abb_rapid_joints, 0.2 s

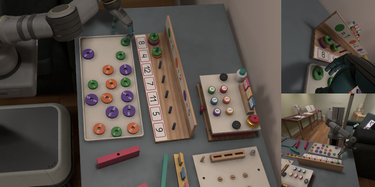R joints -160 -69 -109 99 82 -92 -69, 481 139 49, -17 -13 -98, 78 -62 -6, 42, tips 12 12 105, 18 67 106, 3 67 105. Torso joints 496. Base. Camera 385 -813 1226, 10 50 -86, 99 -10 6
MoveAbsJ [-160.3,-68.9,-108.9,99.2,81.7,-92.4,-69.0], vmax, fine, tool0;
g_MoveTo 42.3;
Set_thumb [12.2,12.0,104.5];
Set_index [17.5,66.9,105.6];
Set_middle [3.2,67.0,105.4];
Set_torso [495.9];
Set_base [0.0,0.0,0.0];

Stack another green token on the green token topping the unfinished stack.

MoveAbsJ [-161.8,-69.8,-109.6,98.4,82.5,-93.3,-69.3], vmax, fine, tool0;
g_MoveTo 42.5;
Set_thumb [12.3,11.8,104.5];
Set_middle [3.2,66.8,105.4];
Set_base [0.0,-0.1,0.0];
